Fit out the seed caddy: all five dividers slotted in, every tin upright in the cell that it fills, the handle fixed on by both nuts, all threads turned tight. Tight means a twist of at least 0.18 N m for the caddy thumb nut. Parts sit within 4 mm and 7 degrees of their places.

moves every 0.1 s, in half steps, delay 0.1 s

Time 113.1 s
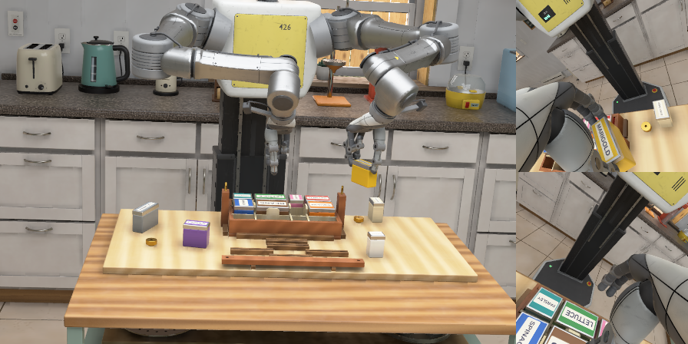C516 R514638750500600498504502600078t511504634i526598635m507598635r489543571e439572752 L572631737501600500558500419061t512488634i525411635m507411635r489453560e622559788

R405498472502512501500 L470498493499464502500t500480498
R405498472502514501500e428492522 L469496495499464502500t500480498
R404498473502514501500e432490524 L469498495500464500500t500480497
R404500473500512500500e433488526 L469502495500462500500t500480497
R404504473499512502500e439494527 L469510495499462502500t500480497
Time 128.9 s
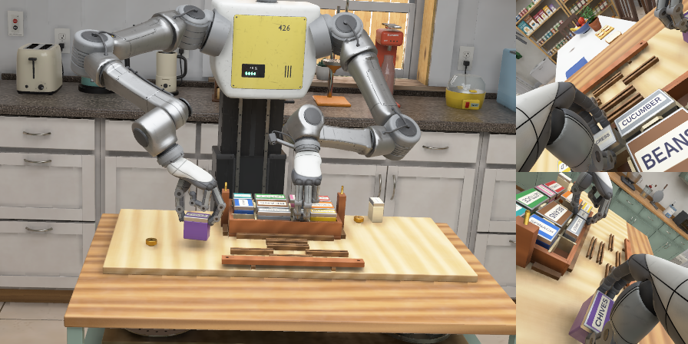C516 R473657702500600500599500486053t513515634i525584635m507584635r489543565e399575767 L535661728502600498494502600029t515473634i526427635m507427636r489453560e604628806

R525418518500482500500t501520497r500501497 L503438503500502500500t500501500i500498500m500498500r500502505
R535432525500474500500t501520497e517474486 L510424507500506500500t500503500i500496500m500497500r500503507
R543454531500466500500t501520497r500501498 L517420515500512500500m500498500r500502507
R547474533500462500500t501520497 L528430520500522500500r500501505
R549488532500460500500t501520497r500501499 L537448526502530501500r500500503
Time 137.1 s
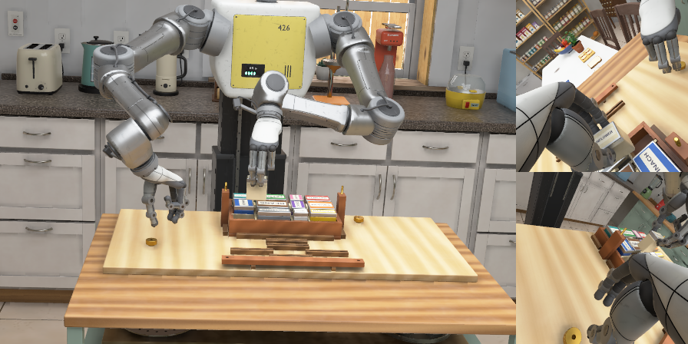C516 R451662701501600501576499565036t514525634i526577635m507577635r489543571e414582760 L506642728500600500504500600025t515470634i526428635m506429635r489453560e589613788

R474522490497510501500 L471518491498482499500t498483495
R488510497 L486508496498492499500t498483495
R497502501499502502500 Lt498483495
Lt498483495
R502496505 Lt498483495
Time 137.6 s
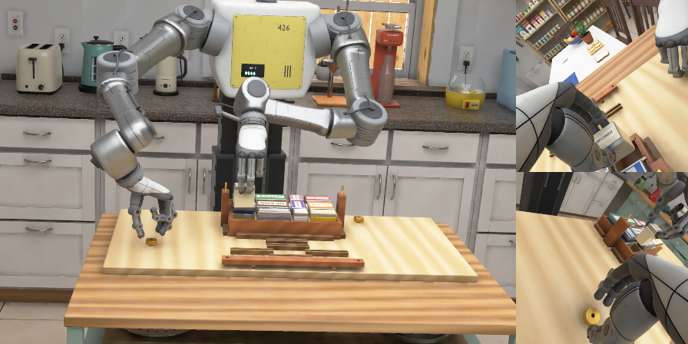C516 R446667698500600500580500560036t514525634i526577635m507577635r489543571e417586760 L500645726500600500493500600025t515470634i526428635m506429635r489453560e578615787

Lt498483495
Lt498483495
Lt498483495
Lt498483495
R506496505 L505500504t498483495
R506494505 Lt498483495
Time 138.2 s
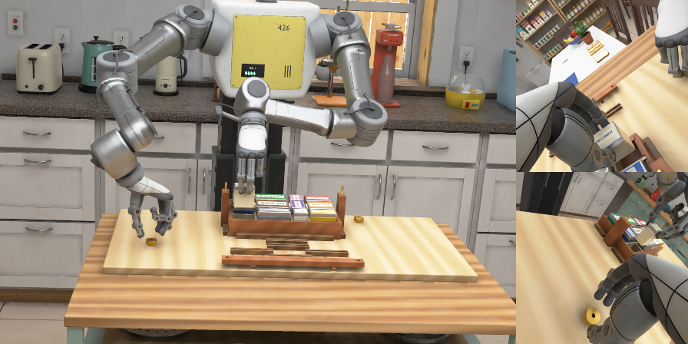C516 R446667698500600500580500560036t514525634i526577635m507577635r489543571e416586760 L500645726500600500494500600025t515470634i526428635m506429635r489453560e578615787

Lt497483495
Lt497483495
Lt497483495
Lt497483495
Lt497483495
L503496503498502499500t497483495
L504498506497504501500t497483495
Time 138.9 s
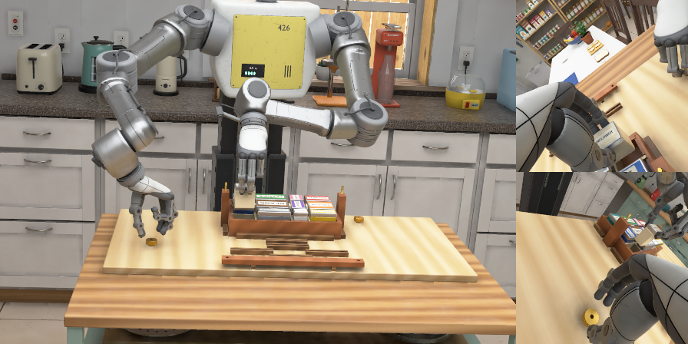C516 R447667698500600500580500560036t514525634i526577635m507577635r489543571e416586760 L500646726500600500494500600025t515470634i526428635m506429635r489453560e578615787

L504502506497504501500t497483495
L505508504t497483495
L503512503500502500500t497483495
L501518503t496483495e502502501
L501524503t496483495e501504503
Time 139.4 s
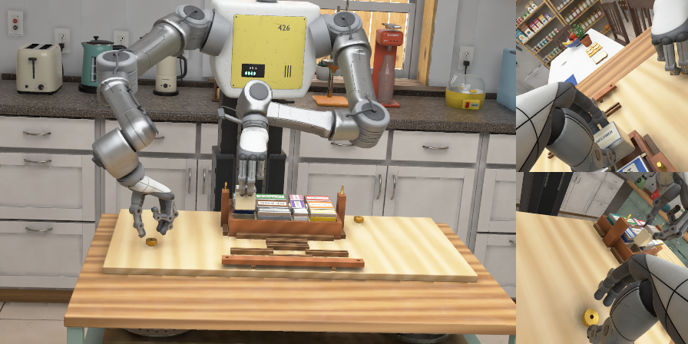C516 R447667698500600500580500560036t514525634i526577635m507577635r489543571e416586760 L500647726500600498496502600025t515470634i526428635m506429635r489453560e580616788

L502530501t496483495e500508504
Re517498492 L501532503t496484495m500509497
L503526503t498492498i500504499m500504499
L503518503t500500501i500499500m499500500
L501510503t500501500m500499500
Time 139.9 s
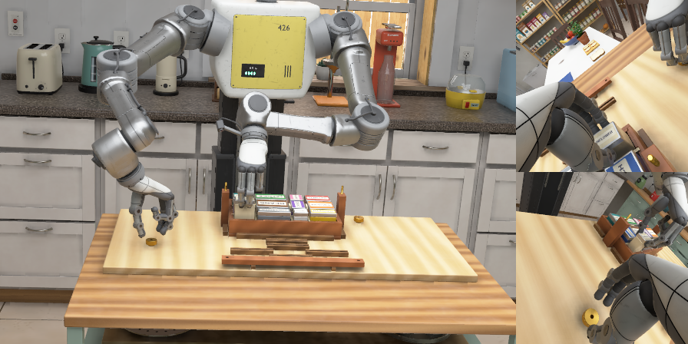C516 R447666698500600500580500560036t514525634i526577635m507577635r489543571e416585760 L500655726500600498496502600025t515470634i526428635m506429635r489453560e580618790

Li500499500
Lt500500499i500499500m500499500
Lt500501500i500498500m500498500
L503494503t499505500i500495500m500495500r500501501
L503486503t499506500i500496500r500502505
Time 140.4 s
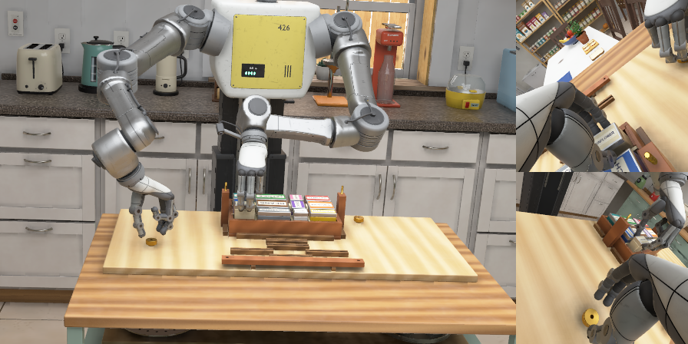C516 R447667698500600500580500560036t514525634i526577635m507577635r489543571e416585760 L500657726500600498497502600030t515472634i526426636m506427636r489453560e580619790

L501472503t499504500i500498500r500503507
L502460501t500499500i500501500m501501500r500503507
L505456494r500501506
L512462484
L521474468
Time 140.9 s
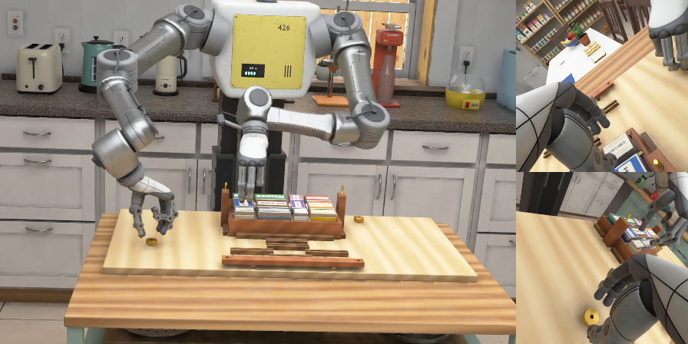C516 R447667698500600500580500560036t514525634i526577635m507577635r489543571e416585760 L500650726500600498496502600036t514476634i526423636m507424636r489457569e580616789

L532486451r500500501
L541494435500498500500e511472485
L544498428e508470484
L549500423500498500500e505472485
L549502423e498476486
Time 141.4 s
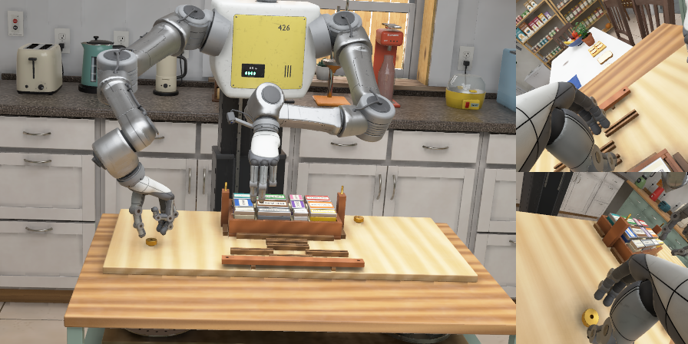C516 R447667698500600500580500560036t514525634i526577635m507577635r489543571e416585760 L508646711500600499496501600035t514475634i526424636m507424636r489457571e582610785

L549510423499498502500e492480488
L547524422497498501500e484482488
L547540422498498499500e474486490
L547556422498498499500e459492492
L543560430e449494492
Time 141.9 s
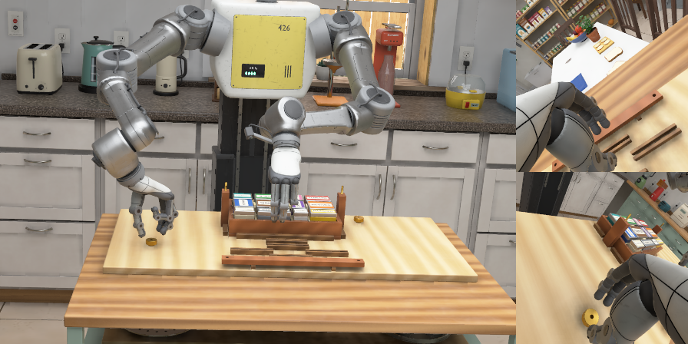C516 R447667698500600500580500560036t514525634i526577635m507577635r489543571e416585760 L519650693500600500495500600035t514475634i526424636m507424636r489457571e580604782

L538556441497498501500
L529542456
L519526473
L511512490
L506504501
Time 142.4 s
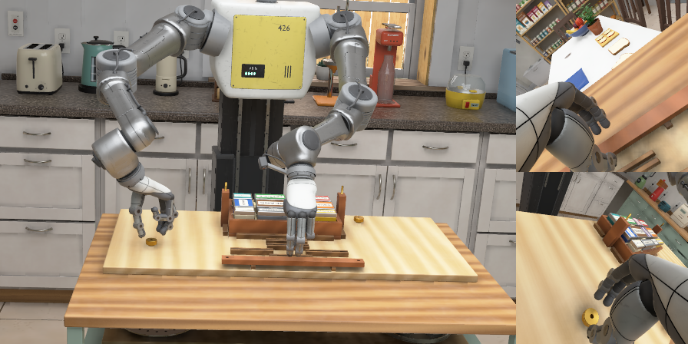C516 R447667698500600500580500560036t514525634i526577635m507577635r489543571e416585760 L529664675500600500493500600035t514475634i526424636m507424636r489457571e569603780

L505500504
L503498503500500500500
hold
hold
hold
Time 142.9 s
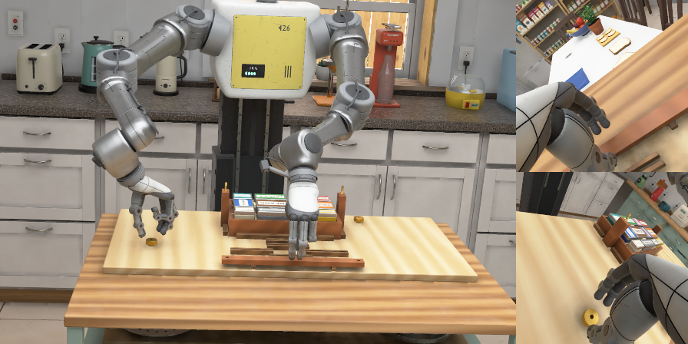C516 R447667698500600500580500560036t514525634i526577635m507577635r489543571e416585760 L529665675500600500493500600035t514475634i526424636m507424636r489457571e567603780

hold
L501498507
L502496510
hold
hold
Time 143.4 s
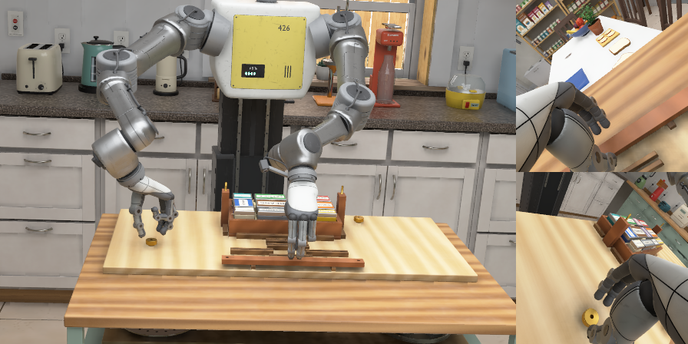C516 R447667698500600500580500560036t514525634i526577635m507577635r489543571e416585760 L529665675500600500493500600035t514475634i526424636m507424636r489457571e568603780

hold
L500502504
L500506504
L500512504
L503518503
L502522505
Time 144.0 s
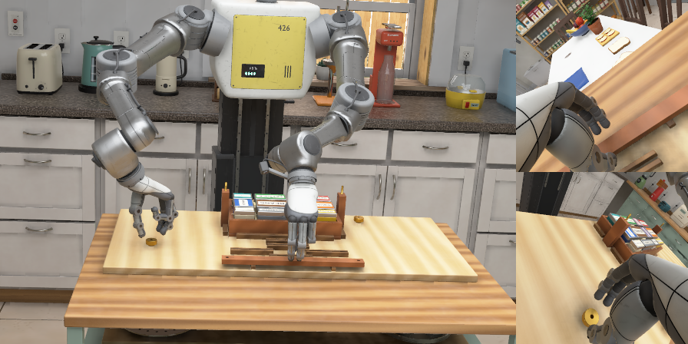C516 R447667698500600500580500560036t514525634i526577635m507577635r489543571e416585760 L529666675500600500493500600035t514475634i526424636m507424636r489457571e567603781

L502520505t500498500i500502500m500502500
L502514505t501495500i500506500m500506500
L502506505t501491500i500509500m500509500
Lt501495500i500506500m500506500
L501498507t501496500i500506500m500506500
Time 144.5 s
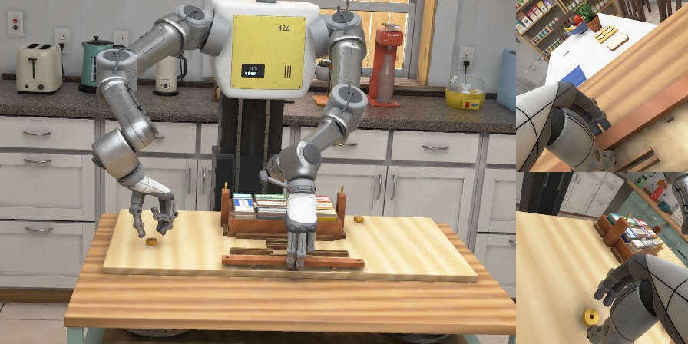C516 R447667698500600500580500560036t514525634i526577635m507577635r489543571e416585760 L529672675500600500493500600025t515471634i526429636m507429636r489457571e563605781

Lt500497499i500502499m500503499
Lt501489497i499505498m499505497r500500498
Lt502482494i498507497m499507496r500500497
Lt502481494m499508496r500500497
Lt501482495i499509498m500509497r500500497
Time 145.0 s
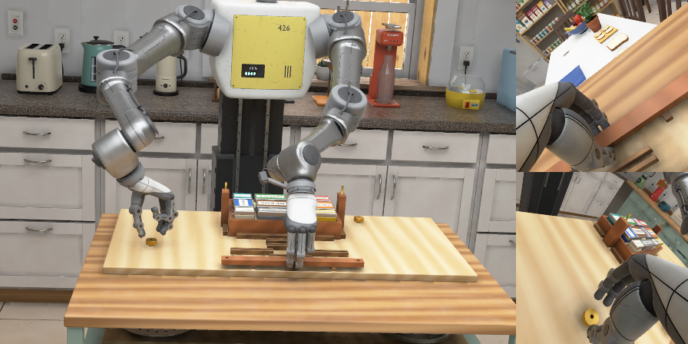C516 R447667698500600500580500560036t514525634i526577635m507577635r489543571e416585760 L529672675500600500493500600019t516468634i525432635m507432635r489457569e563605781

Lt501483495r500500497
L504490506t501483495r500500497
L503480508t501483494r500500497
L503466508t501482495r500499497
L501452512t501482495m499509496r500499497
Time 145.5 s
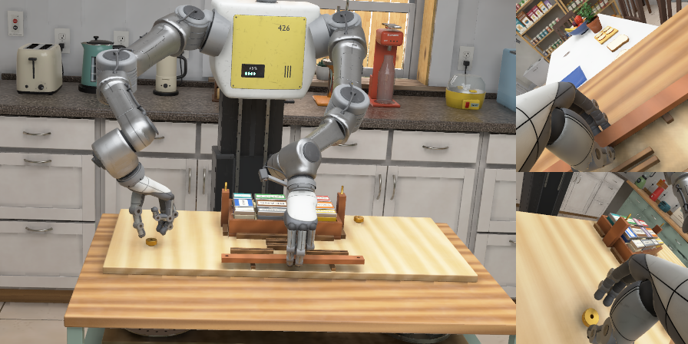C516 R447667698500600500580500560036t514525634i526577635m507577635r489543571e416585760 L529670675500600500493500600019t516467634i526432636m507432636r489456564e564605781

L501438522t501483495
L500428538t501483495r500499498e557488496
L500422557t501482494e570490501
L498422572t501482494r500499499e567496507
L496428584t501482494r499498499e561502511
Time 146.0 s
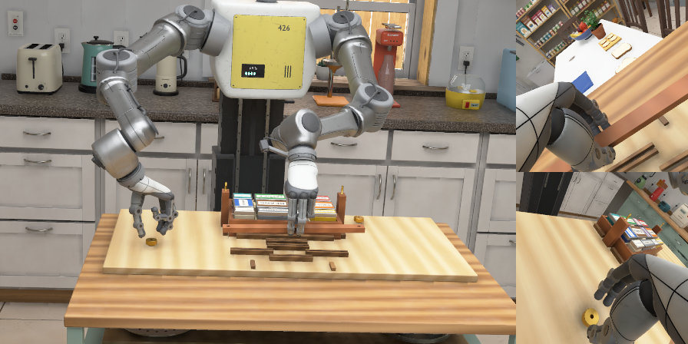C516 R447667698500600500580500560036t514525634i526577635m507577635r489543571e416585760 L529653684500600499493501600019t516467634i526432636m507432635r489455561e580603781

L494434590t501483495e553502514
L495448592t501483495e544506514
L495462592t501483495e536512517
L495478592t501483495e529518518
R503496503 L495490592t501483495e526520521
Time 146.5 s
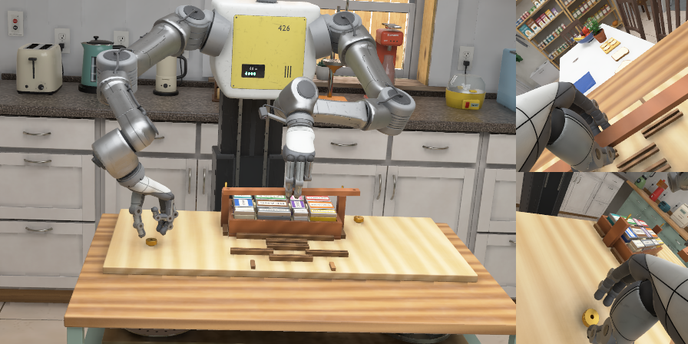C516 R447667698500600500580500560036t514525634i526577635m507577635r489543571e416585760 L527640704500600498493502600019t516468634i526432636m507432635r488453560e595606786

L495500592t501483495e521524521
L493506591t501483495e518528524
L493510591t500483495e515530525
L494514590t500483495e512530526
L496518580t500483495e510528522
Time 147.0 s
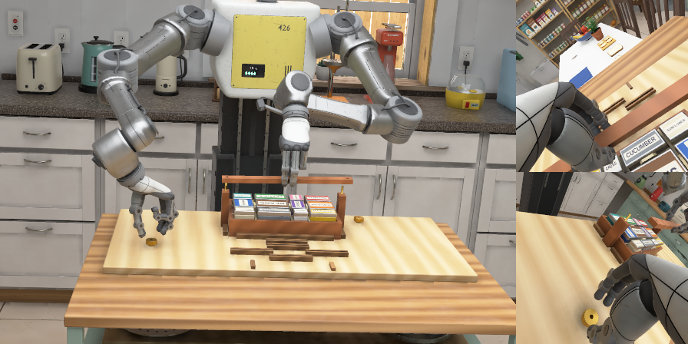C516 R447667698500600500580500560036t514525634i526577635m507577635r489543571e416585760 L525640730500600499493501600019t516468634i526432636m507432635r488453560e602613792

L498516567t500482495
L498512547t500482495
L497508530t500482495
Lt500482495
L501500507t500482495
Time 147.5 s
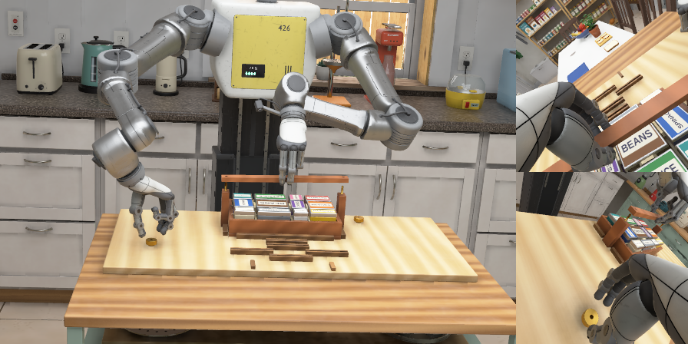C516 R447667698500600500580500560036t514525634i526577635m507577635r489543571e416585760 L525644742500600499493501600019t516468634i526432636m507432635r488453560e603619797

Lt500482495i498509497
Lt500482494
Lt500482494
Lt500482494i499509497
L500498500t500482495
L501500498t500483495
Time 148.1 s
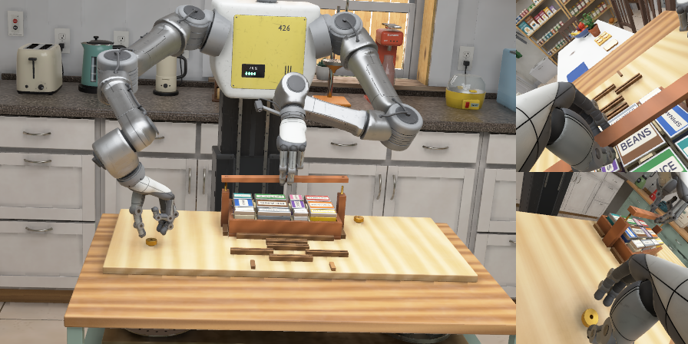C516 R447667698500600500580500560036t514525634i526577635m507577635r489543571e416585760 L525644743500600500493500600019t516468634i525432636m507433635r488453560e603619797

Lt500482494
Lt500482494
Lt500482494
Lt500482494
R502500505 Lt499482495
R501506507 L500498504499500502500t499482495
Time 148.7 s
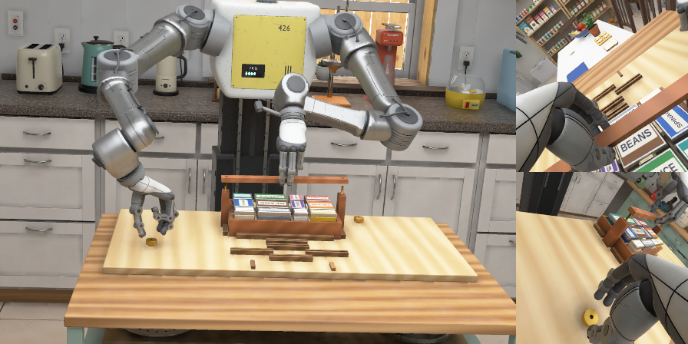C516 R447667698500600500580500560036t514525634i526577635m507577635r489543571e416585760 L525644742500600500493500600019t516468634i525433635m507433635r488453560e603619797

R503514508 Lt499482495
R502522505 L503500503497502503500t499482494m500508497
R503522503t500503500i500497500m500497500 L503504503t499482494
R503516503t501506500i500494500m500493500 L503508503t499482494
R503506503t502509500i500491500m500490500 L503512503t499482495
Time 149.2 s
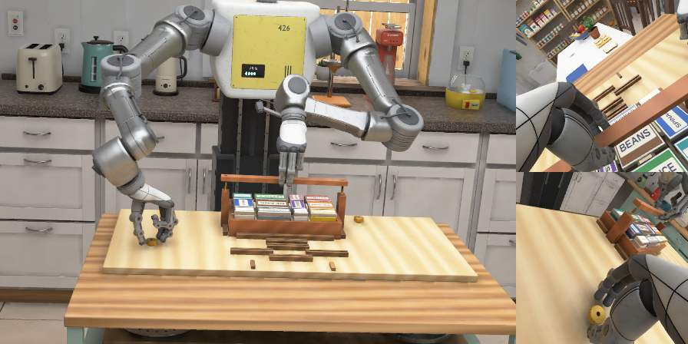C516 R447672698500600500580500560033t515526634i526576635m507575635r489543571e419588760 L525645742499600498494502600019t516468634i526433635m507432635r488453560e604620798

R500500504t501509500i500490500m500495500 L501516503t499482495
Rt501503500i500495500m500495500 L501518503t499482495
Rt500499500i499500500m500499500 L501520503t499482494
Rt500507498i499498499m500495498r500500499 L503518503t499482494
Rt501515496i499494498m500493497r500500497 L503512503t499482494
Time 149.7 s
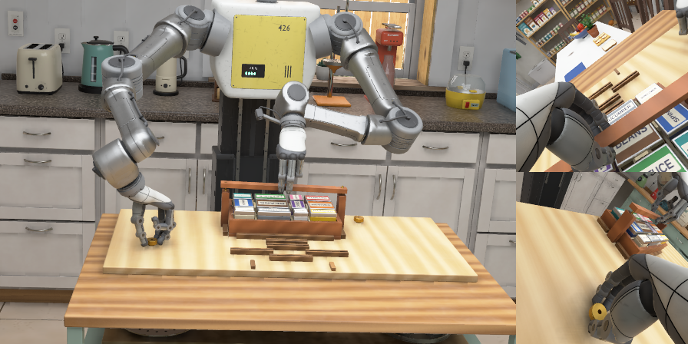C516 R447673698500600500580500560021t515531634i525568636m507568636r489543571e419589760 L524650742499600498494501600019t516468634i526433635m507432635r488453560e604622800

Rt502519494i499492497m499492496 L502506501t499483494
Rt501512497i499495499m499495498r500500497 Lt499483495
Rt501512497i499494499m500493498r500500497 Lt499483495
Rt501512497i499493498m500493498r500500497 Lt499482495
Rt501512497r500500497 Lt499482495
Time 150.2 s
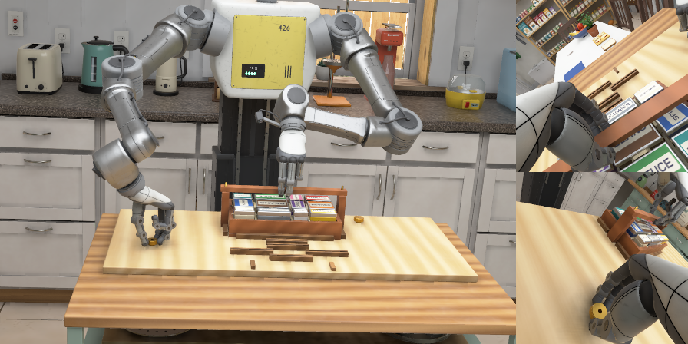C516 R447673698500600500580500560018t516533634i525568636m506567635r489544567e419589760 L525651742499600498494502600019t516468634i526433635m507433635r488453560e604622801

R502492505t501513496r500501497 Lt499491498i499504499m499504499
R502482505t501514496r500501497 L503498503t500500499i500501500m500501500
R502462505500498500500t501514496m500493497r500501497 Lt500501500i500499500m500499500
R504440506500496500500t501514496
R510422511500490500500t501515496i499493498r500501498e480456500 L501494503t500501500i500499500m500499500
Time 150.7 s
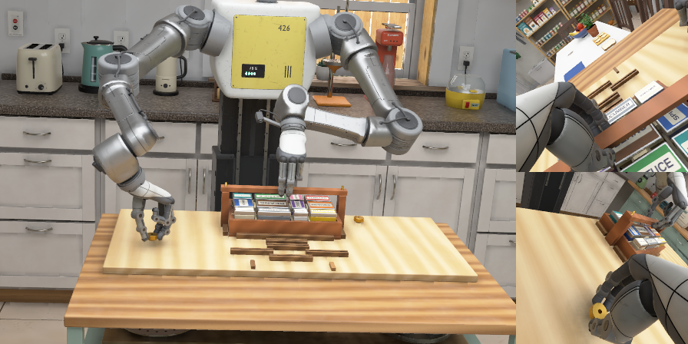C516 R447669699500600500580500560018t516533634i526567635m507567635r489545562e417587760 L525651742499600498494501600022t515470634i526432636m507432636r488453560e604622801

R516412518500482500500t501515496e484448497 L501490503i500498500m500498500
R522406523500474500500t501516495m500492497r500502499e492448494 L501480503t499504500i500495500m500495500
R527408528500466500500t501518494i499492497m500491496 L501472503t499505500i500493500m500493500r500502505
R530420531503462499500t501518494 L503464503t500502500i500497500m500497500r500501505
R531438532503460499500t501518494m499491496 L508458506t500503500i500497500m500497500r500501506e502480486
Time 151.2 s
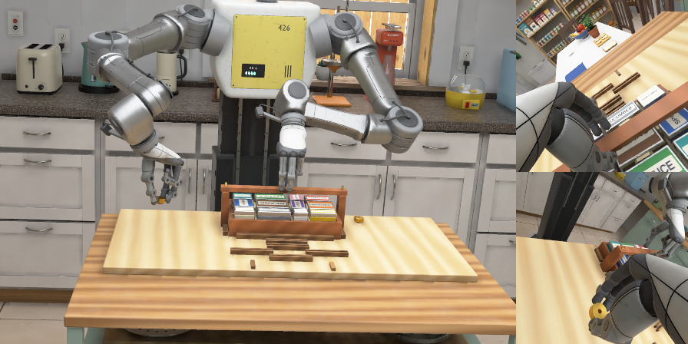C516 R452646703500600499565501576017t516533634i526567635m507567635r489547560e410574761 L525647742499600498494502600032t515474634i526426636m507426636r488454562e604621800

R531460532502462501500t501517494 L516460508500498500500t500501500r501501506e510480489
R531478532500462500500t501517495 L529466509500494500500i500498500e517484497
R531492532500460500500t501517495 L542478515500492500500r501502504
R530496531502460501500t501517495 L554488521500490500500r500501502
R530498531502462501500t501517495i498492498 L562496522503488499500
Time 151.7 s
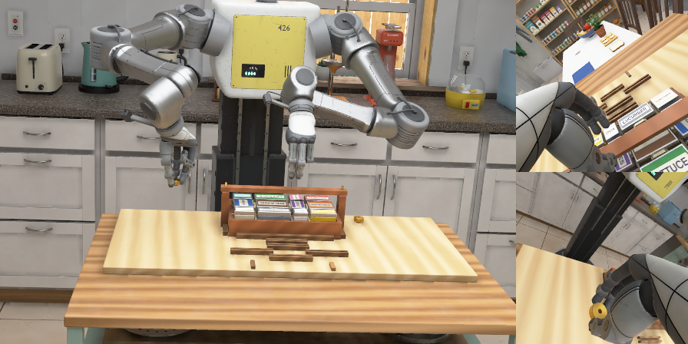C516 R459639711500600499534501594017t516533634i526567635m506566635r489547560e412570759 L531639744499600498490502599035t514475634i526424636m507424636r490456570e608618799

R531498532500462500500t501518495 L569498523503486499500
R530498531500462500500t501518495e525496489 L570500526501486498500
R530496531502462501500t501517494e527492490 L572498526501486498500
R530496531502462501500t501517494e530482487 L573498527501486498500
R530498531500462500500t500517494e530484487 L572498525500486500500e552494540
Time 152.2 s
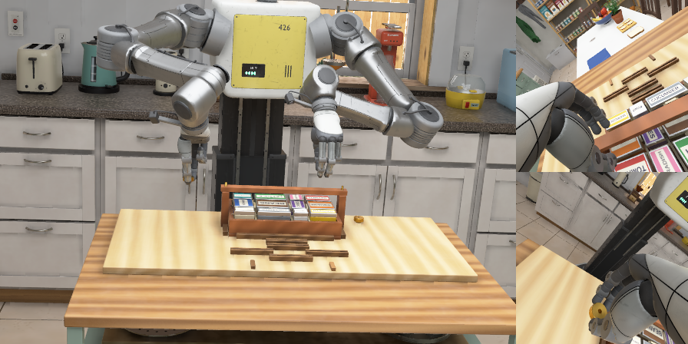C516 R467639718500600500500500600017t516533634i526567635m506567635r489547560e416569757 L549639750499600499478501597036t514475634i526423636m507424636r489456571e619619808

R530498531500462500500t500517494e530484487 L572504525501488498500
R530496531500462500500t500517495e529478489 L572508525501488498500
R528496530500462500500t500517495e529480489 L568516525501486498500
R528498530500462500500t500517495i499491497e535476487 L562524524501488498500
R527500532502462501500t500517495e535476490 L553538520501490498500
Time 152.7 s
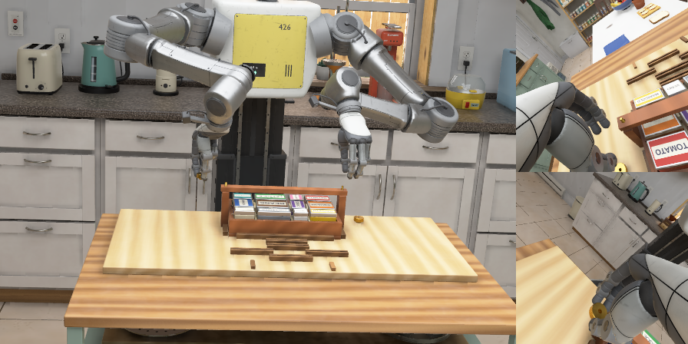C516 R474639726500600500466500594017t516533634i526567635m506566635r489547560e422563755 L568642756500600499466500594036t514475634i526423636m507424636r489456571e632617821

R528496530502462501500t500517495 L542546515500492500500
R528502530500462500500t500518495 L528554511500494500500
R528504530500462500500t500518495 L515556507
R528508530500462500500t500518495e535492492 L503556503
R528510530500462500500t500518495e542482491 L498556504
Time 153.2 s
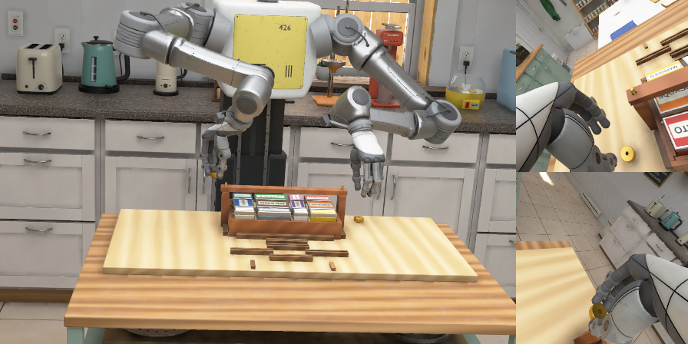C516 R482640733500600500436500576017t516533634i526567635m506566635r489547560e429560753 L576655759500600500462500592036t514475634i526423636m507424636r489456571e638621832

R526510530500464500500t500518494e536486493 L499548502
R524510529502466501500t500518494 L499540502
R519508522503472499500t500518494 L499528502
R511506514501482498500t500518494 L499518502
R505502509500490500500t500518494 L497508501
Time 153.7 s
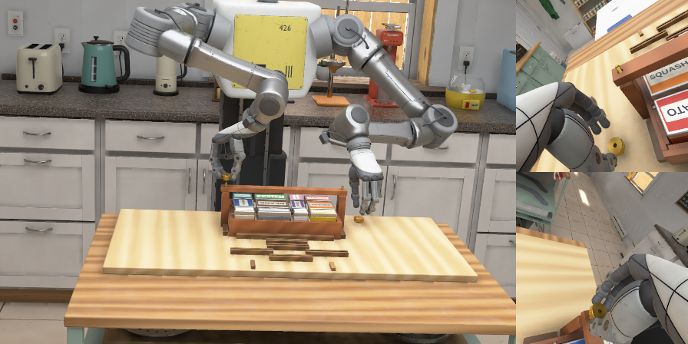C516 R488643740500600501416499554017t516533634i526567635m506566635r489547560e437558751 L576666759500600500462500592036t514475634i526423636m507424636r489456571e636625837

Rt500518495
Rt500517495
Rt500518494
Rt500518494
Rt500518494
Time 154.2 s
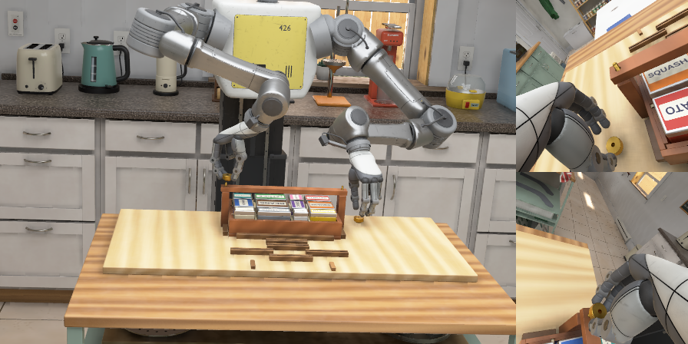C516 R489643740499600501414499552017t516533634i526567635m506566635r489547560e437558751 L576667759500600500462500592036t514475634i526423636m507424636r489456571e636626837

Rt500518494
R495500502498500499500t500518495 L497498503
Rt500518495
Rt500518494
Rt500518494
Rt499518494
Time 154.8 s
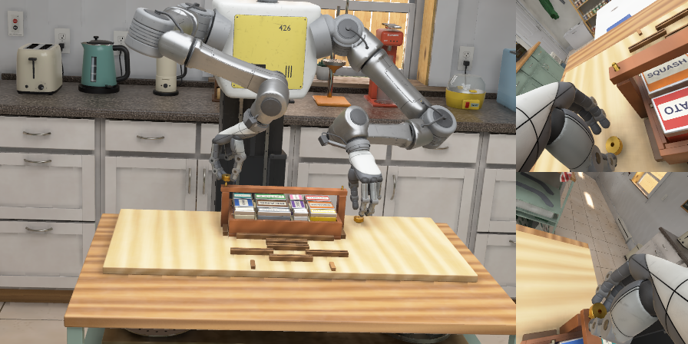C516 R488643740500600500414500552017t516533634i526567635m506566635r489547560e437558751 L576666759500600500462500592036t514475634i526423636m507424636r489456571e636626837

Rt499518494
R497500501t499518494 L500502500
R496502498t499518494 L500508500500498500500
R498506499t499518494m500492497 L499518502
R499508502t499518494 L499526502t500499500i500502500m499502500
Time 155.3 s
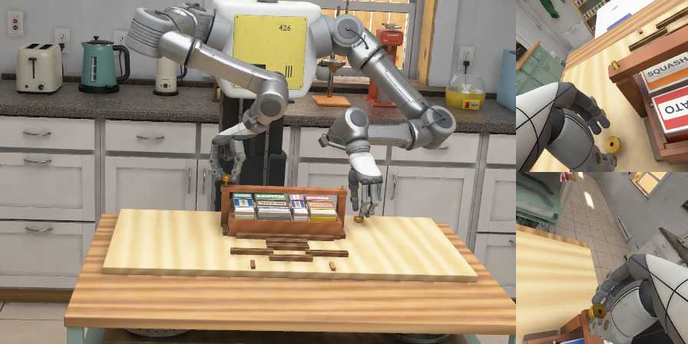C516 R488643740500600500415500552017t516533634i526567635m506566635r489547560e437559751 L576667759500600500461500592036t514475634i526423636m507424636r489456571e636626837

R498508504t499518494 L499522502t501496500i500505500m499505500e499502502
R499506502t499518494 L499516502t501492500i500508500m500508500
R499504502t499517494 Lt502490501i500506500m500506500
Rt499517494 Lt501496500i500506500m500506500
Rt499517494m500491496 Lt500501500i500503500m500502500
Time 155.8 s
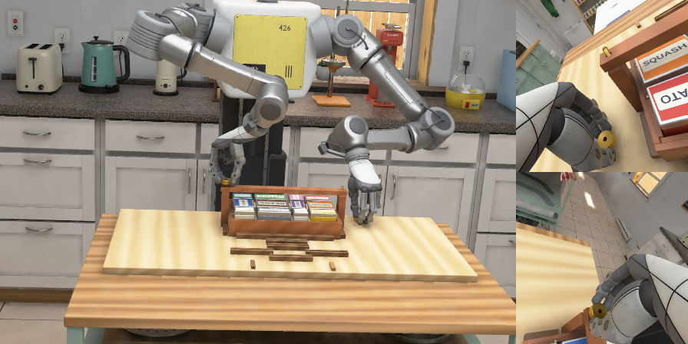C516 R488646740500600500414500552017t516533634i526567635m507567636r489547560e437560751 L576672759500600500461500592021t515468635i526430636m507431636r489456571e635628838

Rt499517494 L499500502t500496498i499505498m500503498
Rt499517494 Lt501487496i499506498m500505497r500500497
Rt499517495 Lt502480494i499508497m500508496
Rt499517495 Lt501482495r500500497
Rt499517495 Lt501483495i498509497r500500497
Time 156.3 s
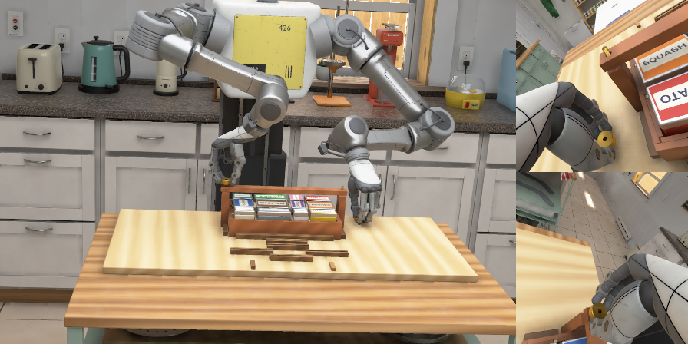C516 R488646740500600500414500552017t516533634i526567635m507567635r489547560e437560751 L576673759500600500461500592018t516467634i526432635m507434634r489456568e635628838

Rt499517495 L499488502t501488497i498507498m499506498r500500497
Rt499517495 L499476502t501489497i499506498m499505498r500500497
Rt499517494 L499452502t501489497r500499497
Rt499517494 L497430501t501488497r500499497
Rt499517494 L495412497t501487496i499507498r500499497e506470463
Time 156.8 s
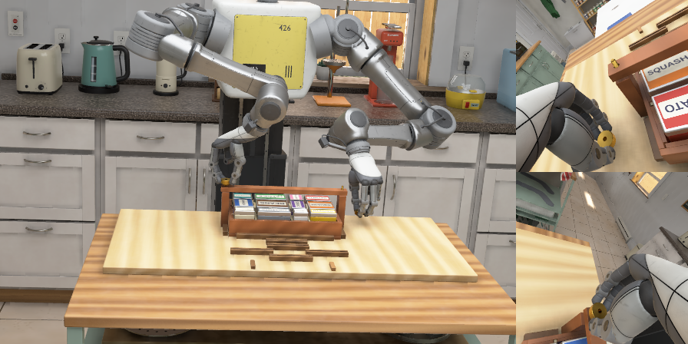C516 R488646740500600500415500552017t516533634i526567635m507567635r489547560e437560751 L576666759500600500461500592018t516467634i526432635m506434635r489456564e636626837

Rt499517495 L492406494500496500500t501486496i498508498m500506498e500468452
Rt499517495 L480408482500488500500t501484495i498509498m500507498r500499498e477478430
Rt499517495 L462418467501480498500t501483494e449492410
Rt499517495 L447442453501472498500t501483495m500507497r500498499e424500401
Rt499517494 L439466446500468500500t501484495m500508497e432470394
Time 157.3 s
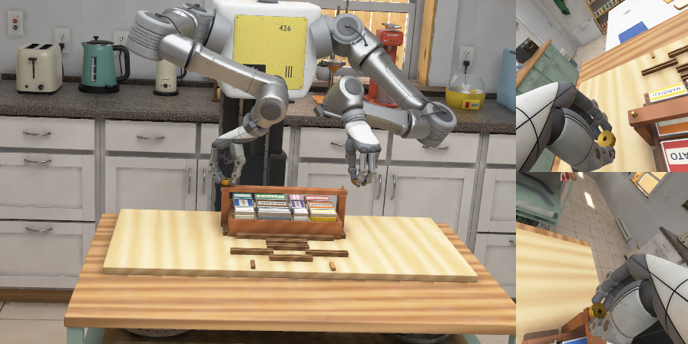C516 R488646740500600500415499552017t516533634i526567635m507567635r489547560e437560751 L571644753500600499452501588017t516466634i526432636m507434635r489454560e632621823

Rt499517494 L448490454500474500500t501484495e457452412
Rt499517495 L470502471501482498500t501484495i498510497e478458443
R499498502500500500500t499517495 L485504489500490500500t501484495e488480474
Rt499517495 Lt501484495
Rt499517495 L499500502t501484495
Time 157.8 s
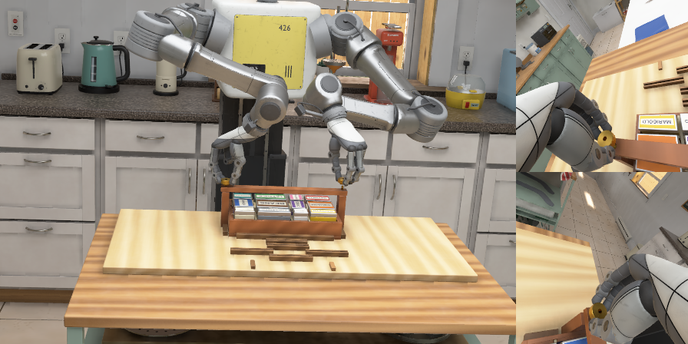C516 R488646740500600501414499552017t516533634i526567635m507567635r489547560e437560751 L561643745500600500437500577017t516466634i525432636m507434635r489453560e621614805

Rt499518495 Lt501484495
Rt499518495 Lt500484495
Rt499518495 Lt500484495
Rt499518494 L500498504t500484495
Rt499518494 L499498506499500497500t500484495e502494496
Rt499518494 Lt500484495e503490495
Rt499517494 L498502504t500484495
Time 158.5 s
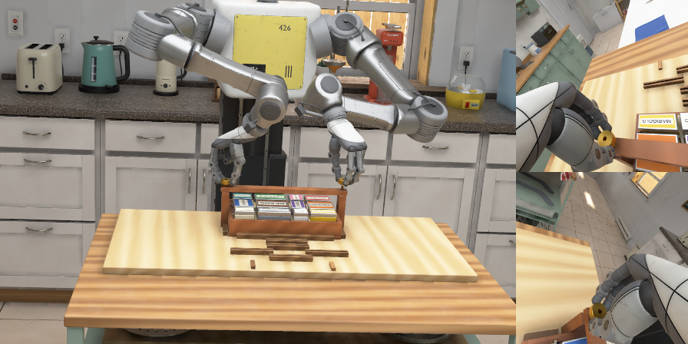C516 R488646740500600501415500552017t516533634i526567635m507567635r489547560e437560751 L562643745501600500437501578017t516466634i525432636m507434635r489453560e621614805

Rt499517494 L499506502t500484495e507486494
Rt500518494 L499508502t500484495e510482493
Rt500518495 L499508502t500484495e510480493
Rt500518495 L499508502t500484495e507484494
Rt500518495 L499506502t500484495e507484494
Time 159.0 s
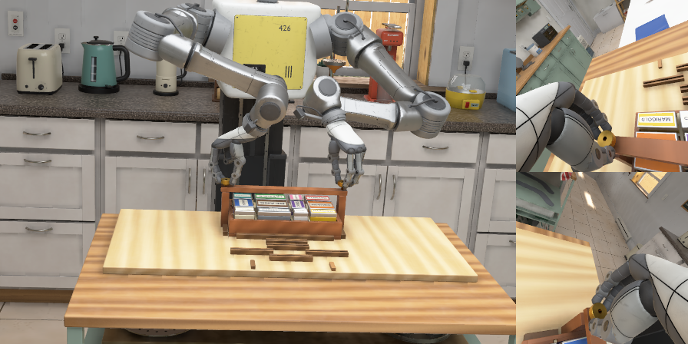C516 R488646740500600501415499552017t516533634i526567635m507567635r489547560e437560751 L562645745501600499437501578017t516466634i525432636m507434635r489453560e623610804

Rt500518494 Lt500484495e504488495
Rt500518494 Lt500484495
Rt500518494 Lt500484495
Rt500518494 Lt500484495
Rt500518494 Lt500484495
Rt500518494 Lt500484495e508468488
